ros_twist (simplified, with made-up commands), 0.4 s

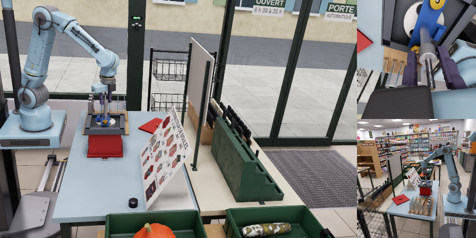R 428 -175 1060, 1 0 -100, -86 -51 -1, 31. Base. Camera 433 -1578 1625, 22 88 -42, 98 -20 9

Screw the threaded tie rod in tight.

twist: {linear: {x: -0.026, y: 0.016, z: -0.001}, angular: {x: -0.03, y: 0.00, z: 1.92}}
gripper: {position: 0.031}
cmd_vel: {linear: {x: 0.000, y: 0.000}, angular: {z: 0.000}}
